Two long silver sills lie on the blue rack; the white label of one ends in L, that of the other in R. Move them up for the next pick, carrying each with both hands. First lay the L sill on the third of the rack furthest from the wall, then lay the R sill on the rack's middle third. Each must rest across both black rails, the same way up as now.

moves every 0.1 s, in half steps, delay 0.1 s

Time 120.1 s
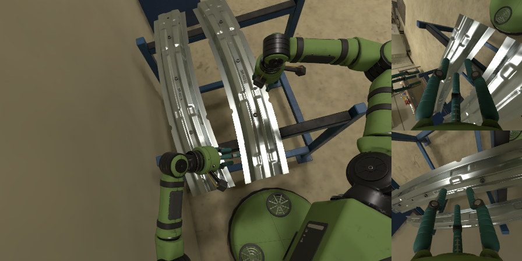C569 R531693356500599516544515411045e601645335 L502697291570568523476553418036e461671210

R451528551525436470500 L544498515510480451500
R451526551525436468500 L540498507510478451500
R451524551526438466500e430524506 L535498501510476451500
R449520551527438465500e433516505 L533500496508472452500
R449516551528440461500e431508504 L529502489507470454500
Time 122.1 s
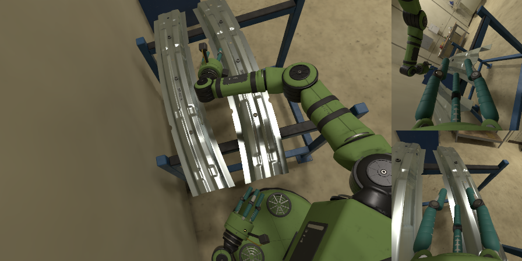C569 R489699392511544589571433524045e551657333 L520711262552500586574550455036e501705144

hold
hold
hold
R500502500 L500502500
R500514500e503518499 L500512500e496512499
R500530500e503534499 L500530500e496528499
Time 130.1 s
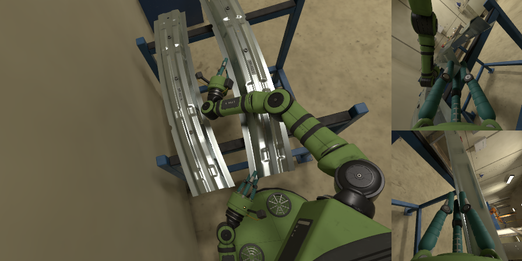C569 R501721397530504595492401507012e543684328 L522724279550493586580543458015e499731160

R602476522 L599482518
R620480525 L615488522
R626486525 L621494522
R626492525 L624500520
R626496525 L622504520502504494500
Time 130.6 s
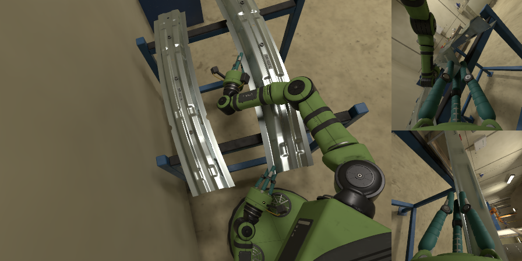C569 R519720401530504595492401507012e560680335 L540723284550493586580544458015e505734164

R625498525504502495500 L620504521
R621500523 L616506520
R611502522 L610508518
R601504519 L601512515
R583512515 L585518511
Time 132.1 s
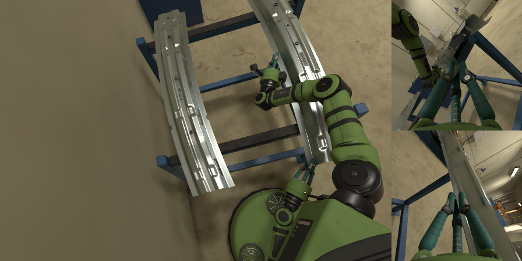C569 R556737410532504595500400504009e581683335 L575737292551491585580543457012e529735175

hold
R499504496491498501500
hold
hold
hold
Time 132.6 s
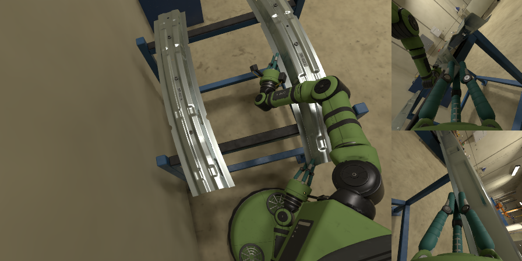C569 R556738410532504595501400503009e580684335 L575738291550490586580542458011e531734174

R501508498491498501526 L499504496499502502524
R499510497 L500506494
R491506495492496504500 L496506488
R482504492496496505500 L488508479
R465502484499492508500e493494502 L476508465
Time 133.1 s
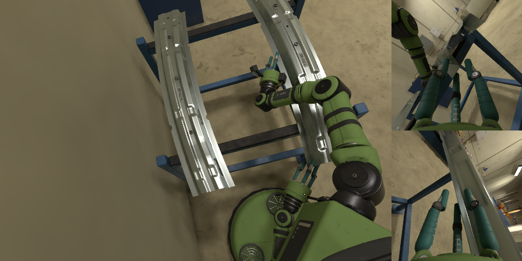C569 R555739409531506595502400506035e580684335 L575739290551491585580543457036e531734174

R449500475503488511500e487498502 L467506449
R432500471501484523500e487496502 L451506437500496500500
R421500471498482537500 L437502437499490502500
R413500475493482552500 L420500442499482504500
R411500481488482561500 L404498447498476506500
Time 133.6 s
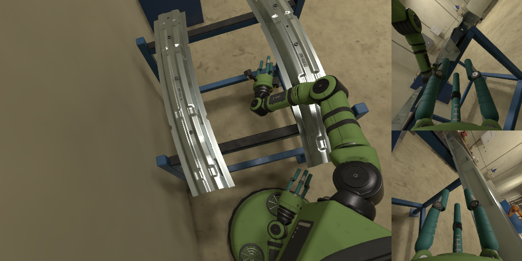C569 R544739404521510597516402507035e579683336 L566740280549492587580543459036e527734163

R410498485484482566500 L393496449498472506500
R412498485484482568500 L381494452498468506500
R411498487483482570500 L376494454497466508500
R413498488483484570500 L374492456497464508500
R413498488483484570500 L371492457497466508500
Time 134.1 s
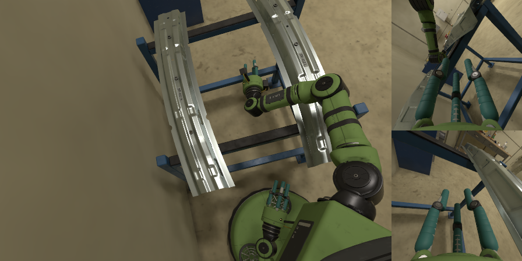C569 R526739401500525597557420520035e579682336 L544739270531495595585546475036e524731148

R414498486481484570500 L370492459498466506500
R414498486481482570500 L370492461499468504500
R416496487481482570500 L371492463499470504500
R415496489483484570500 L368492465499472504500e486486472
R415496489483484570500 L368492466499474502500
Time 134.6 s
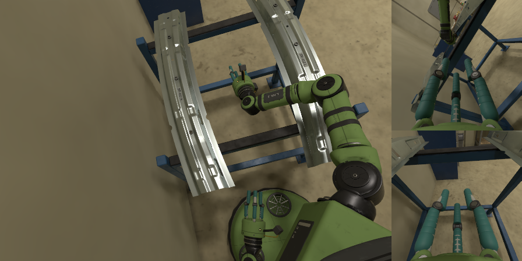C569 R509739399476531592584459536035e579682336 L518738262510497599587549493036e525726138

R414496486481484570500 L367492468497476501500
R414496486481482570500 L367492468498476499500
R416494487481482570500 L368492471500476500500
R416496487483484570500 L368490471500478500500
R416494487483484570500e461534485 L368492471500478500500
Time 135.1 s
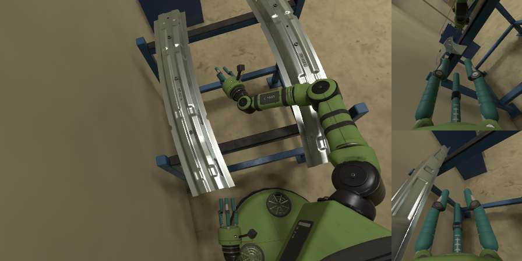C569 R492738397452524585588506547035e576686335 L492736256494499600587549506036e519724134

R418494487484484568500 L371492470497480501500
R430494487485486558500 L389494473497482501500
R444496490487488546500 L412492479500486500500
R466498493490492530500 L445496488500490500500
hold
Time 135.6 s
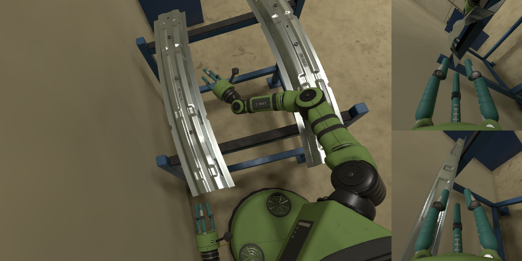C569 R477737395438509578572545552035e569693331 L470735251482499598585550516036e512724134

R494500498
L496500499
hold
hold
R491502491500498500500 L497508514498506506500
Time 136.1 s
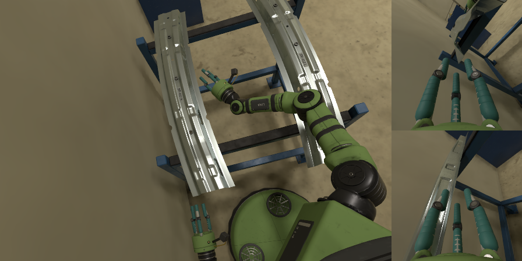C569 R476737395437507577570549552035e567694330 L467735250480499598585550517036e512724134

R482504484498494499500 L497516528496512511500
R470508475497490497500 L494524542495518515500
R466510474495488496500 L493526546493520515500
R463512479495488496500 L491520546494516511500
R463510490 L490512543496510507500
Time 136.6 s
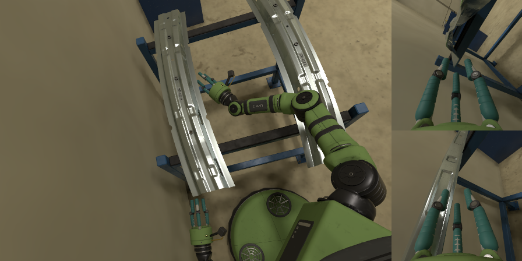C569 R471738391433510574567549555035e566695330 L466738257489501599582557508036e506726138

R465508503496494499500 L491506539
R468506513 L492502537
R472506520 L492500535
R474504521 L492500535
R478504520 L492500531
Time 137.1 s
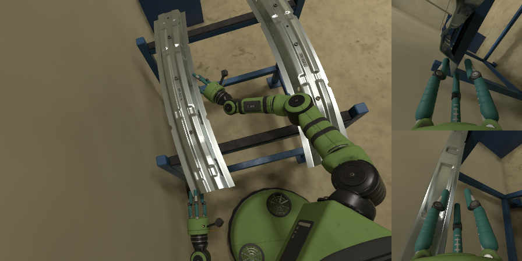C569 R465740392431511571566550556035e560696328 L465739265492502600581559505036e500727145

R484502518 L494500525
R490498511 L497496516
R496492507500500500484 L497494508500500500484
R497490503 L499494502
R499490502500500500467 L500494500500500500467
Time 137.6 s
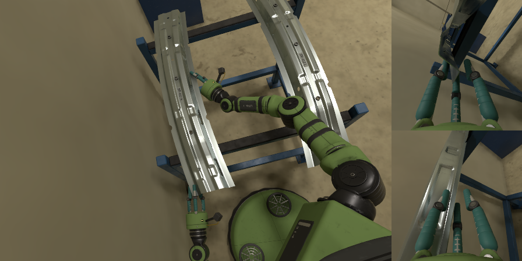C569 R462739395430512571566550556025e555697326 L464739269492502600581558505025e497728149

R500490500 L500492500
R500488500 L500488500
R500476500496500501500 L500478500
R501462498491502501500 L500464500
R504446499488502504500 L506452502
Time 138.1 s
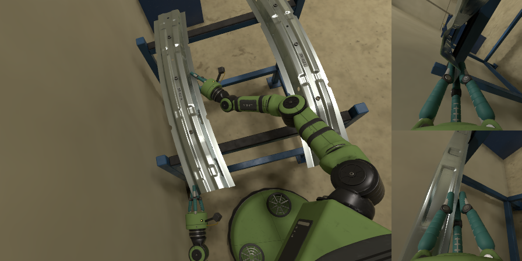C569 R462738395430510571565550557012e556696327 L464737269493502600582557505009e496728148

R512436502488502504500 L511444504
R522436503 L523446506
R527438503 L530452506
R521448501 L527466503
R511456497499500508500
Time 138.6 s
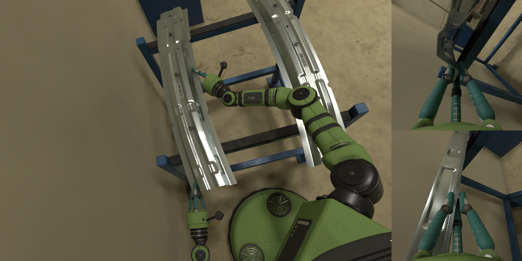C569 R466731396431515571566552554012e562691331 L466728270492503600583556506011e484720144

hold
hold
hold
hold
hold
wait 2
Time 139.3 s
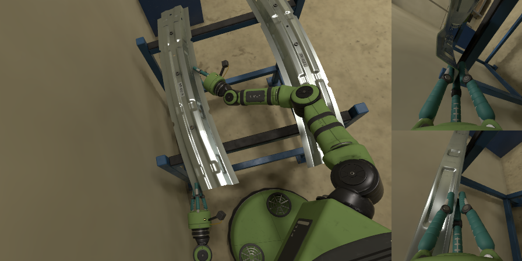C569 R467730396431515571566553553012e565690332 L468727270491503600583556506011e480718143

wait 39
R518470502 L522492503
R540468507 L546492509
R573468514 L577490515e479494518
R599466520 L601488521
R616466524 L618488525
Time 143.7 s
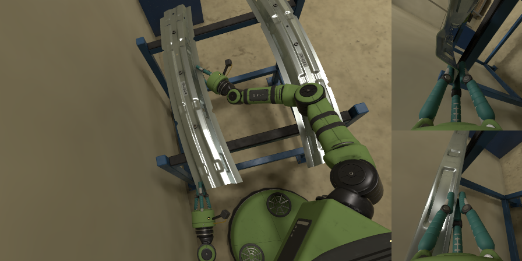C569 R471730398431515571566552554012e569689333 L473727271491503600583556506011e479717144

R625468525500502506500 L624490527
R625470525e595456506 L626492527502504507500
R625472525 L626492525
R623474524 L626494525
R623476524 L626496527
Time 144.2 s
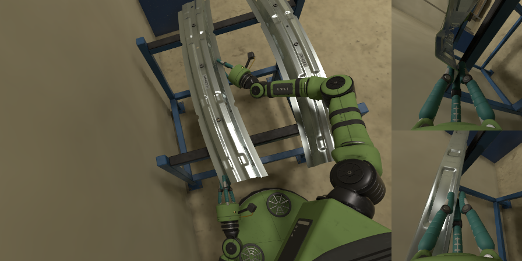C569 R495728403431514571566553554012e588682335 L496726276491502600582556506011e481722152

R614480523 L618500525
R601484521 L604504522500504506500
R573498514496502501500 L577518515
R546508507493502496500 L547530510
R522518503491502491500 L524540504
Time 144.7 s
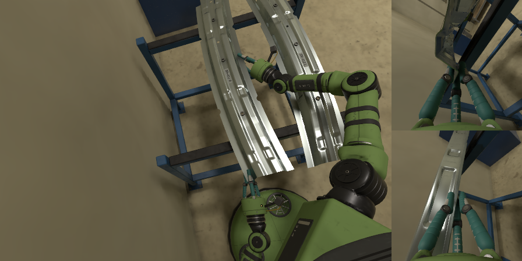C569 R517730408431515571566553553012e600677333 L517728281491502600582556506011e492730161

R509524499488502485510 L510542501500504506500
R507534498484502480500 L504540499
R503532499484500480504 L504536501
R501526498486500485500 L502526501
R501522498487500487509 L503520499
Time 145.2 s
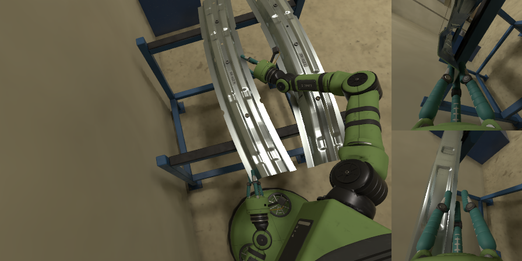C569 R520737408433524570571548551023e599677333 L520736282493501600582558505010e497731160

R501524498487502489500 L503512499
R499520497486502491516 L503508499499500502526
L502504501
R499510496494502494500 L498508499
R503506499499500491500 L496510494497500501500
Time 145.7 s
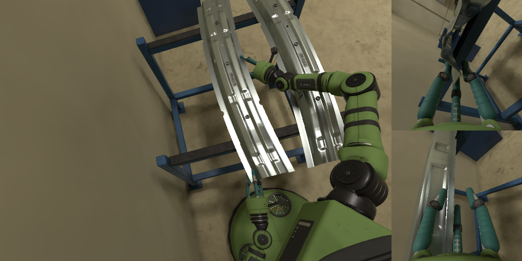C569 R520740408434532568573547549045e598678334 L520738282493501600581558505032e498731160

R508502501505500485500 L492506487
R514498503512498477500 L490502480
R519496500516498470500 L487500475
R519494500520496465500 L486500472
R520492503521496463500 L484500472
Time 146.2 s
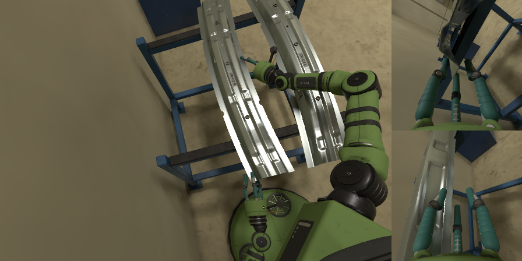C569 R521741408438536569578536551045e599676334 L519739279493502600581559505036e497731158

R518492502523496463500 L485500470
R520492503523496463500 L485500470
R519492500523496463500 L485498470
R518488502521496463500 L485498470e482484473
R516474501521496463500 L481492468
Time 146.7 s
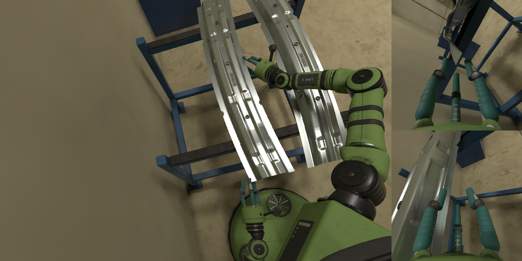C569 R525739409445540574582508557045e601673334 L516739273493502600581559504036e495728152

R516454501520496466500 L478486465
R513426498515498475500 L476472465
R509402492508498484500 L473458466
R510386482504500487500 L472446470
R513380468501502485500 L470438471
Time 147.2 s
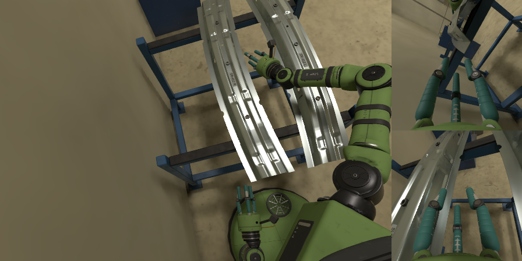C569 R528729408452542577580485558045e605667333 L511736267493502600581559504036e490724145

R518382451500504481500 L469432473
R524386441499504477500 L470432475
R524402441499504477500 L475440479
R521422450498504480500 L480452483
R513452468498502487500 L489470490
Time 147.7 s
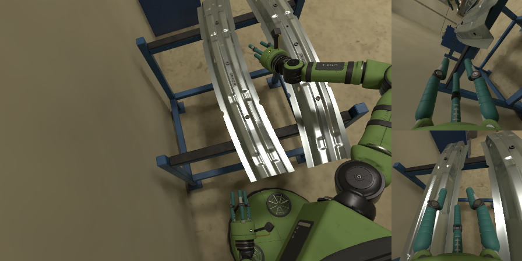C569 R532706400460547579579475555045e616659328 L505723261493502600581559504036e483717140

L493484496
hold
hold
hold
hold
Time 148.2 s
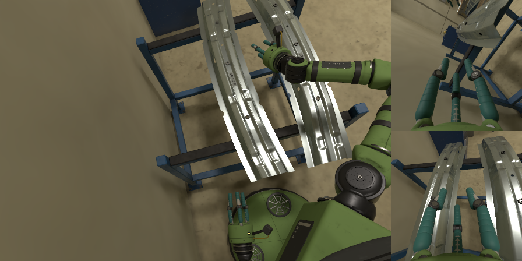C569 R533700396463550578578471555045e618657326 L504719260493502600581559504036e481715139

hold
hold
hold
hold
hold
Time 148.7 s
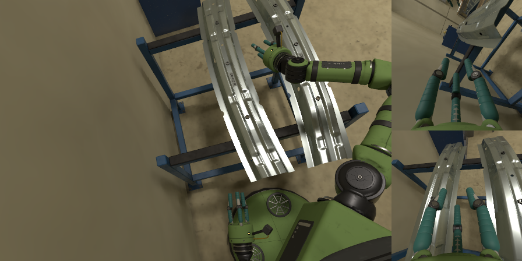C569 R533700396463550579578471555045e618657326 L504719260493502600581559505036e481715139

hold
hold
hold
hold
hold
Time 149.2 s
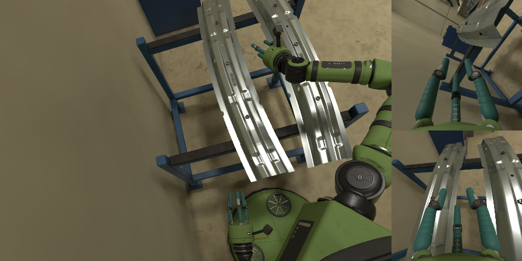C569 R533700396463550579578471555045e618657326 L504719260493502600581559505036e481715139

done
